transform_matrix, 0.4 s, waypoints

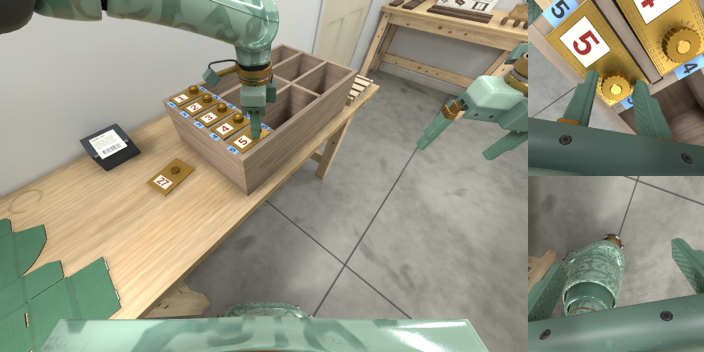R 427 -373 237, 0 1 -100, -21 -98 -1, 110. L 548 19 186, 0 0 -100, 100 -3 0, 37. Base. Head 0 54. Camera 171 -1 501, 58 0 -81, 0 -100 0
right matrix: 0.977 -0.212 -0.004 0.427 -0.212 -0.977 0.014 -0.373 -0.007 -0.013 -1.000 0.237; gripper: 0.110
left matrix: 0.034 0.999 -0.003 0.548 0.999 -0.034 0.001 0.019 0.001 -0.003 -1.000 0.186; gripper: 0.037
base: 0.000 0.000 0.000
head: 0.000 0.951

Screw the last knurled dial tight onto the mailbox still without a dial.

right matrix: 0.977 -0.212 -0.003 0.427 -0.212 -0.977 0.014 -0.373 -0.006 -0.013 -1.000 0.237
left matrix: -0.006 1.000 -0.005 0.548 1.000 0.006 -0.003 0.019 -0.003 -0.005 -1.000 0.185
